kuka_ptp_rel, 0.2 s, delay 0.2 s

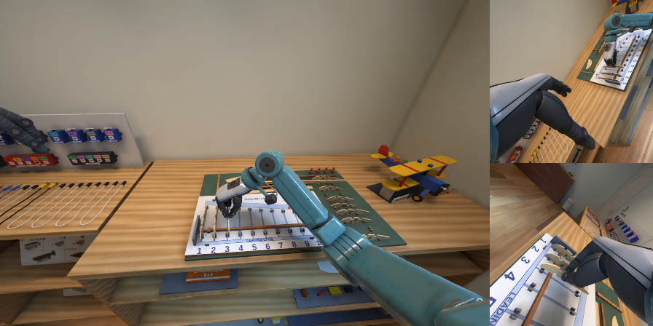R joints 52 19 -25 98 62 -91 -29, 531 -91 78, 4 8 -100, 33 94 9, 0, tips 15 38 125, 17 51 125, 6 45 63. L joints 105 51 -43 98 95 -103 10, 478 257 368, 0 0 -100, -76 65 0, 96, tips 15 12 123, 21 -106 124, 4 -106 125. Torso joints 251. Base. Head -19 32. Camera 176 -29 488, 81 -27 -52, -32 -95 0

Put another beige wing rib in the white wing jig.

R: PTP_REL {A1 -0.05, A2 0.03, A3 0.01, A4 0.01, A5 0.01, A6 0.04, A7 -0.03}
